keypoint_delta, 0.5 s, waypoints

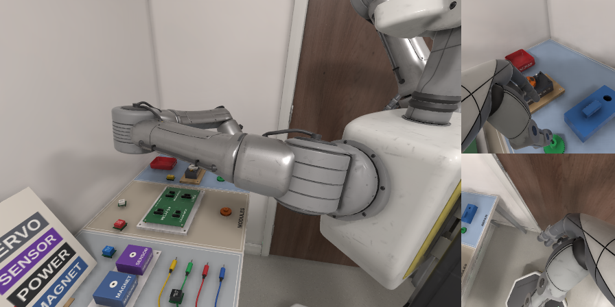R 555 146 691, -64 67 -39, 7 55 83, 104, tips 9 -10 133, 25 112 135, 7 113 135, -11 113 131. L -55 444 832, 14 92 36, 91 2 -40, 33, tips 13 -17 134, 16 -83 136, 7 -47 80, -11 -43 71. Base. Camera 534, 1 44 90, 100 -3 0

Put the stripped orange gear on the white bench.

R499499499500503502501501503t500500500i500500500m500500500r500500500 L408490541491505489499505485t500499500i500501500m500500500r500500499 B500500499
